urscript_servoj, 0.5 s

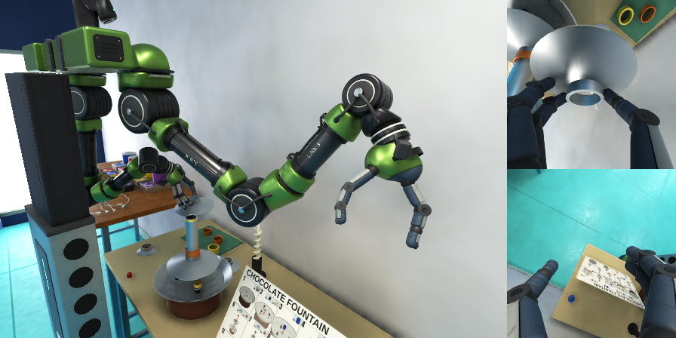R joints 75 52 92 -19 -107 147, 138 -827 593, -52 -4 -85, -38 91 19, 97, tips 0 -58 146, 12 56 147, -12 56 147. L joints -64 -15 141 -50 -91 -96, 332 -50 371, 38 -39 -84, 86 47 18, 56, tips 0 24 147, 12 -59 147, -12 -40 148. Torso joints 725. Base. Camera -315 -952 810, 72 63 -28, 66 -75 2
servoj([1.3023, 0.9015, 1.6118, -0.3308, -1.8751, 2.5725]) # right
rq_move(59) # right
set_thumb([0.000, -0.058, 0.146]) # right
set_index([0.012, 0.056, 0.147]) # right
set_middle([-0.012, 0.056, 0.147]) # right
servoj([-1.1205, -0.2596, 2.4613, -0.8747, -1.5878, -1.6717]) # left
rq_move(141) # left
set_thumb([0.000, 0.024, 0.147]) # left
set_index([0.012, -0.059, 0.147]) # left
set_middle([-0.012, -0.040, 0.148]) # left
set_torso([0.725])
set_base([0.000, 0.000, 0.0000])

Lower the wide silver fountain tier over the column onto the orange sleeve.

servoj([1.3026, 0.9007, 1.6163, -0.3310, -1.8784, 2.5715]) # right
set_thumb([0.000, -0.059, 0.146]) # right
set_index([0.012, 0.057, 0.147]) # right
set_middle([-0.012, 0.057, 0.147]) # right
servoj([-1.3708, 0.0392, 2.4527, -0.8559, -1.8475, -1.8346]) # left
rq_move(171) # left
set_thumb([0.000, 0.010, 0.143]) # left
set_index([0.012, -0.058, 0.147]) # left
set_middle([-0.012, -0.020, 0.145]) # left
set_base([0.000, 0.000, 0.0002])
